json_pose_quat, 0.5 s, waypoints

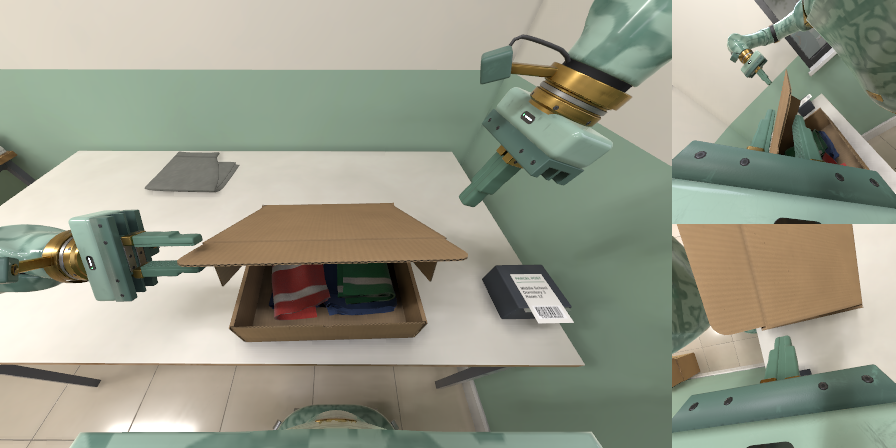R 390 -191 355, 0 29 -96, 100 1 1, 0. L 319 189 320, 2 -100 1, -55 -2 -84, 26. Base. Head 0 49. Camera 154 0 566, 66 0 -75, 0 -100 0
{"right": {"position": [0.390, -0.191, 0.355], "rotation": [0.102, -0.694, -0.705, -0.106], "gripper": 0.000}, "left": {"position": [0.319, 0.189, 0.320], "rotation": [0.196, 0.207, -0.673, 0.683], "gripper": 0.026}, "base": [0.000, 0.000, 0.000], "head": [-0.001, 0.851]}

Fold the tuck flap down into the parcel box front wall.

{"left": {"position": [0.319, 0.190, 0.319], "rotation": [0.195, 0.207, -0.673, 0.683], "gripper": 0.013}}
